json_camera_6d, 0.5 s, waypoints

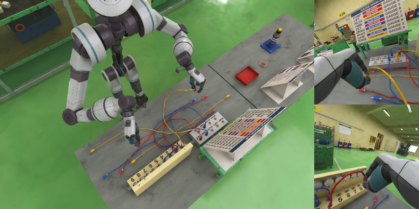R -115 229 1382, 30 79 54, -23 61 -76, 1, tips 20 44 153, 24 74 155, 9 56 78. L 282 -104 1640, 6 70 71, -87 -32 39, 2, tips 21 -43 152, 24 -74 154, 9 -57 78. Base. Camera 1580, 0 -48 -88
{"right": {"position": [-0.115, 0.229, 1.382], "rotation": [0.926, -0.110, -0.362, -0.227, 0.605, -0.763], "gripper": 0.001, "thumb": [0.020, 0.044, 0.153], "index": [0.024, 0.074, 0.155], "middle": [0.009, 0.056, 0.078]}, "left": {"position": [0.282, -0.104, 1.640], "rotation": [-0.497, 0.641, -0.586, -0.866, -0.317, 0.387], "gripper": 0.002, "thumb": [0.021, -0.043, 0.152], "index": [0.024, -0.074, 0.154], "middle": [0.009, -0.057, 0.078]}, "base": [0.000, 0.000, 0.000]}

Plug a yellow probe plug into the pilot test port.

{"right": {"position": [-0.065, 0.250, 1.424], "rotation": [0.762, -0.036, -0.646, -0.430, 0.718, -0.547], "gripper": 0.000, "thumb": [0.022, 0.058, 0.149], "index": [0.026, 0.061, 0.151], "middle": [0.009, 0.056, 0.079]}, "left": {"position": [0.283, -0.039, 1.631], "rotation": [-0.358, 0.466, -0.810, -0.924, -0.300, 0.236], "gripper": 0.000, "thumb": [0.023, -0.054, 0.149], "index": [0.025, -0.063, 0.152], "middle": [0.009, -0.056, 0.079]}, "base": [0.000, 0.000, 0.000]}
